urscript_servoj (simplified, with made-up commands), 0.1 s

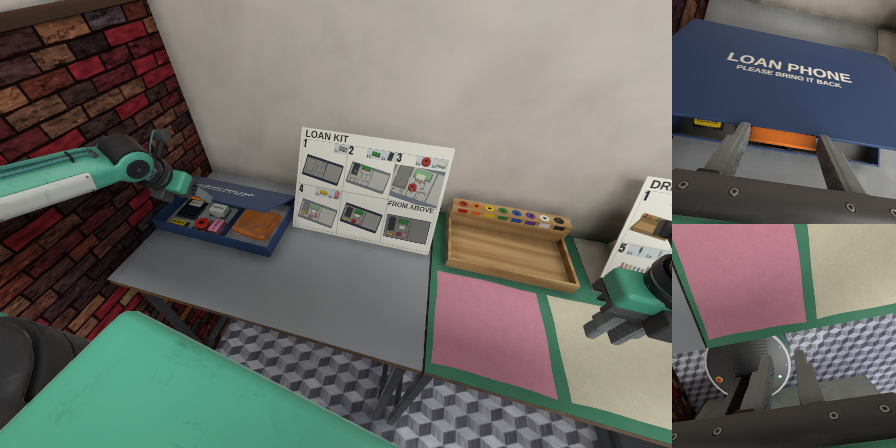R joints 89 63 -86 128 -89 93 -122, 450 -270 236, 0 0 -100, 12 -99 0, 22. L joints 98 99 -108 112 73 -53 25, 493 598 174, 50 6 -86, 12 -99 0, 70. Torso joints 668. Base. Head 24 46. Camera 126 32 659, 63 28 -73, 40 -92 0
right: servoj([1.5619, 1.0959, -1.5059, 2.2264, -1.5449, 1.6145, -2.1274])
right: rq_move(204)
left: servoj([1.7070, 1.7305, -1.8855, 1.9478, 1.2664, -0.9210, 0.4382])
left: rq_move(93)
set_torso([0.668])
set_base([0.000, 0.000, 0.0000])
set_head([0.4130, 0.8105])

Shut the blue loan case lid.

right: servoj([1.5612, 1.0946, -1.5066, 2.2248, -1.5456, 1.6143, -2.1277])
left: servoj([1.6338, 1.7521, -1.9483, 1.9649, 1.1932, -0.8070, 0.4904])
left: rq_move(112)
set_base([0.000, 0.000, 0.0001])
